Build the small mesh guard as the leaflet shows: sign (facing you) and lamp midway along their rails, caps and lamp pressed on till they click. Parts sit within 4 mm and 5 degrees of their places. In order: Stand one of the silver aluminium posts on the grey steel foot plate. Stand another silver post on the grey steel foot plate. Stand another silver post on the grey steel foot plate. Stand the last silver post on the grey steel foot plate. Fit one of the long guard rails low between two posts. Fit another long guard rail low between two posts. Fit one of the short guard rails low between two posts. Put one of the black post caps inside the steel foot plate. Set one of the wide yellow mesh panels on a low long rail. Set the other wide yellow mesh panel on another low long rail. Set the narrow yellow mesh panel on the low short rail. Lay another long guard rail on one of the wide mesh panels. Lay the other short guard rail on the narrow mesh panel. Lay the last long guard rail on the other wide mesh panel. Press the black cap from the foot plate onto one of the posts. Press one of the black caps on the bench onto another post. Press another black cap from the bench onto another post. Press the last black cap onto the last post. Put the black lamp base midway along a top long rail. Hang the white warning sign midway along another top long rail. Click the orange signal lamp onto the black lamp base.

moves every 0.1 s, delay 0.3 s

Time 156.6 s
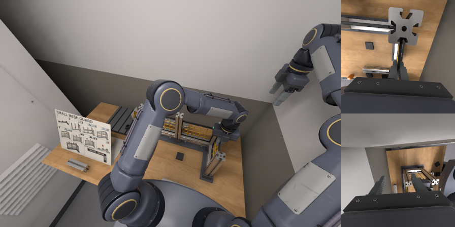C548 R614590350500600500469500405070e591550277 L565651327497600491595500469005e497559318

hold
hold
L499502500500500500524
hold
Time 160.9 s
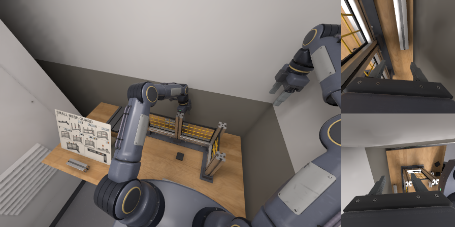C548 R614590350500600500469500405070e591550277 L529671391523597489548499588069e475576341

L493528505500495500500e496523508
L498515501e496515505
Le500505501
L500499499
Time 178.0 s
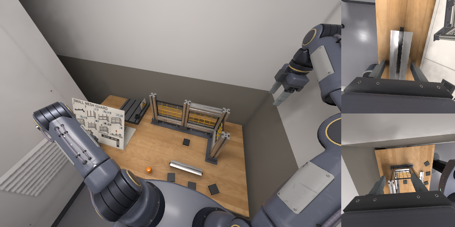C548 R614590351500600500469500405070e592551278 L369708346501600500532500595070e402583319

hold
hold
L500499499500500500460
L500499499500500500460
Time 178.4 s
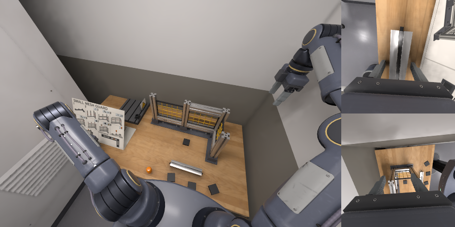C548 R614590351500600500469500405070e592551278 L369708346500600500532500595063e402583319

hold
L501499499
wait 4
L501481499
L503463499
L510451498501502500500
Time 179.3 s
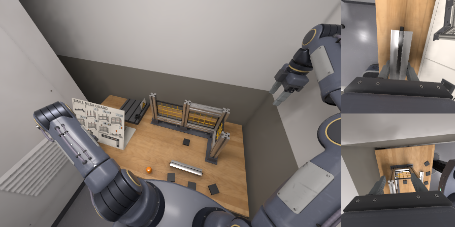C548 R614590351500600500469500405070e592551278 L369708346500600500532500595040e402583319

L519450496500504500500
L529456495500506500500
L540463494500509500500
L547474492500510500500
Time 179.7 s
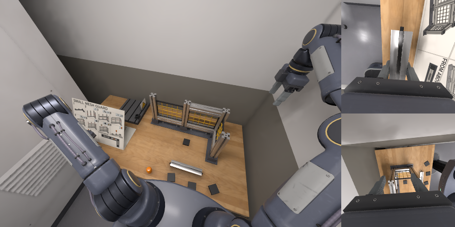C548 R614590351500600500469500405070e592551278 L372693345500600501534499594040e406572316

L550480492500511500500
L551483492500511500500e520477486
L552483492500511500500e519479485
L552483492500511500500
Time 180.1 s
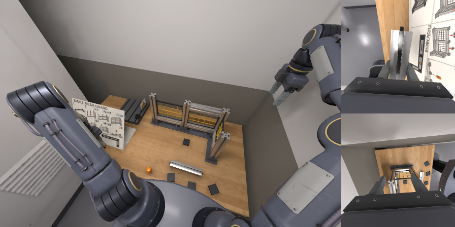C548 R614590351500600500469500405070e592551278 L390679343500600501546500589040e417556309

L554483491500511499500
L551484491500511499500
L552484492500511500500
L552484492500511500500
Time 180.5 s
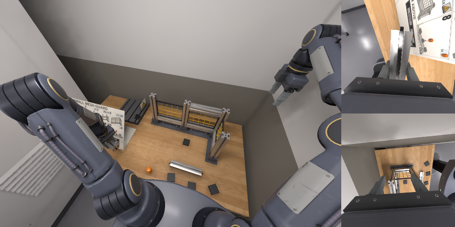C548 R614590351500600500469500405070e592551278 L413672339500600501561500580040e426546303

L552483492499511500500
L552483492499511500500
L552484493500511499500
L552484494500511499500
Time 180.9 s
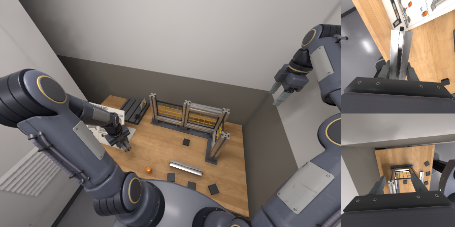C548 R614590351500600500469500405070e592551278 L436665336500600501573500568040e433540296

L553483495500511500500
L552483497500511500500
L552484499500512499500
L553484501500512499500
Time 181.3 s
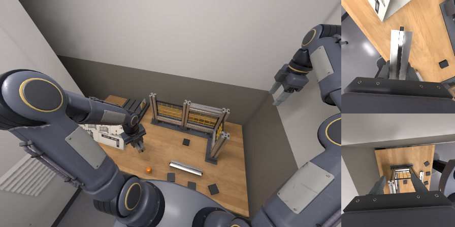C548 R614590351500600500469500405070e592551278 L458658333500600500583500555040e437537291

L553484503500511499500
L552484504500511499500
L552483506500511500500
L551483507500511500500
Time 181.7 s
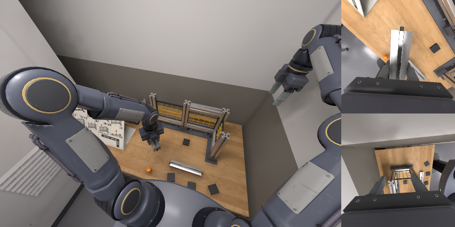C548 R614590351500600500469500405070e592551278 L479652333500600500591500541040e442537294

L552484509500511499500
L551484509500511499500
L550484509500511500500e526510520
L550484509501511500500
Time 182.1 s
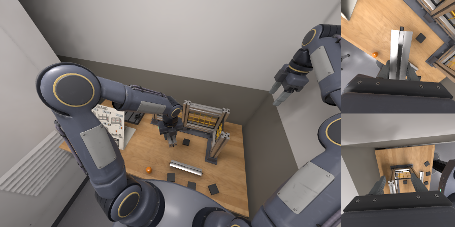C548 R614590351500600500469500405070e591550278 L505644336500600500597500523040e451538301

L551484510501511499500
L551484509500511499500
L550484509500511500500
L550484509501511500500
